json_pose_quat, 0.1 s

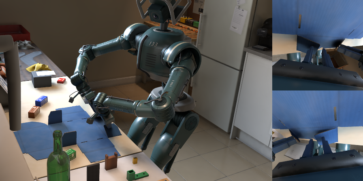R 351 -59 807, -37 45 -81, -14 -89 -43, 28. L 353 63 812, -37 -44 -82, 12 -90 42, 28. Base. Camera 989 1399 1602, -47 -80 -38, -87 48 6
{"right": {"position": [0.351, -0.059, 0.807], "rotation": [0.229, -0.952, 0.025, 0.202], "gripper": 0.028}, "left": {"position": [0.353, 0.063, 0.812], "rotation": [0.226, 0.954, 0.014, -0.199], "gripper": 0.028}, "base": [0.000, 0.000, 0.000]}

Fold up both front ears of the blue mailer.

{"right": {"position": [0.350, -0.072, 0.827], "rotation": [0.186, -0.960, 0.014, 0.207]}, "left": {"position": [0.352, 0.080, 0.834], "rotation": [0.163, 0.966, -0.001, -0.203]}}
